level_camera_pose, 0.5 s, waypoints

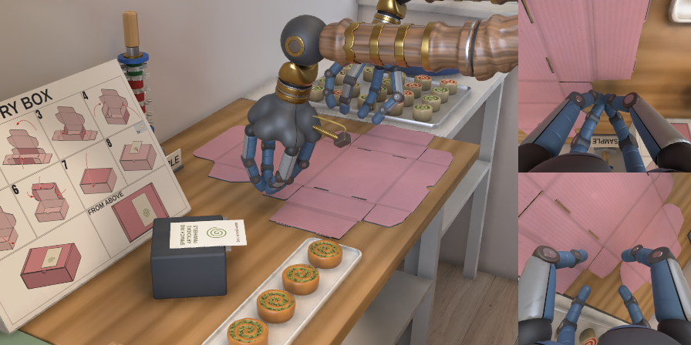R 206 579 1523, -33 90 -27, -83 -14 55, 90, tips 0 -55 179, 54 0 179, 0 54 179, -55 0 179. L 15 600 1202, -21 97 12, 25 17 -95, 1, tips 0 9 178, 13 -1 179, 1 -12 179, -12 -2 179. Base. Camera 647, 0 43 90, 100 1 0
R552645631467590473417486555090t500500500i500500500m500500500r500500500 L504650551479597512525517405001t500500500i500500500m500500500r500500500 B500500500

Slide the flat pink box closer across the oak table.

R552653631466590473418486555090 L504658550479597512525517405000t500497498i495500497m500505497r505499497
